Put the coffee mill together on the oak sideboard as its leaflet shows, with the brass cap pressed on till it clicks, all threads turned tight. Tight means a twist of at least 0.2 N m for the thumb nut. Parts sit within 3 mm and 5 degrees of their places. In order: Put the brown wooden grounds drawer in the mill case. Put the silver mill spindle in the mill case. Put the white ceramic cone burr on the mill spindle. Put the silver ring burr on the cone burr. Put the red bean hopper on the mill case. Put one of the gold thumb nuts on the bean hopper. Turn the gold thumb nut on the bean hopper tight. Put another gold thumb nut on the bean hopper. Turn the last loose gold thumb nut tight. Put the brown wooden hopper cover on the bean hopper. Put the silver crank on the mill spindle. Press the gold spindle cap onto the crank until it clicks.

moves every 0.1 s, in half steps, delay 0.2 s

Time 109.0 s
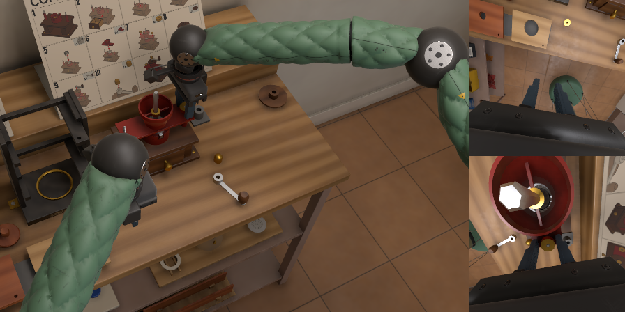C555 R503788478500600500440500580034e624700450 L478756380499600500588500547030e449744266

R503496497500390500500
R504496499500390500500
R502496499500388500500e491542510
R502498499500390500500
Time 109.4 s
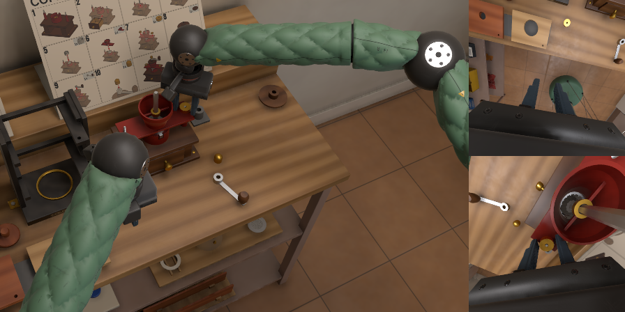C555 R503788478500600500400500503034e627708455 L478756380499600500588500547030e449744266

R502496499500390500500
R504498499500388500500
R504496499500388500500
R504498499498390501500e489536504
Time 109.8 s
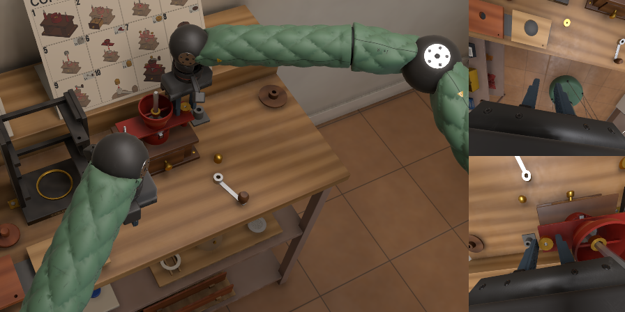C555 R503788478500600500428501430034e628714458 L478756380499600500588500547030e449744266

R504498499500390500500
R501496497501388502500
R501496497500388500500
R504498499500386500500
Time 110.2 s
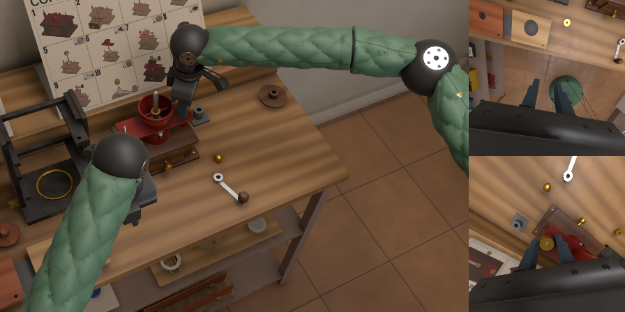C555 R504788478500600500490500401034e629717460 L478756380499600500588500547030e449744266

R504498499500388500500
R504498499500388500500e483530499
R502496499500390500500
R502494499500388500500
